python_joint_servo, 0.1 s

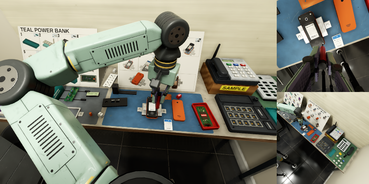R joints -58 106 67 123 64 100 132, 581 -50 948, 0 0 -100, -40 -92 0, 13. Torso joints 589. Base. Head 4 45. Camera 237 5 1321, 70 5 -71, 6 -100 0
arm.servo_j([-1.008, 1.846, 1.167, 2.153, 1.117, 1.737, 2.309])
arm.gripper.move(0.013)
torso.move(0.589)
base.move(0.000, 0.000, 0.000)
head.move(0.065, 0.790)

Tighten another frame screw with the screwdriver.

arm.servo_j([-1.032, 1.898, 1.191, 2.149, 1.090, 1.689, 1.938])
arm.gripper.move(0.000)
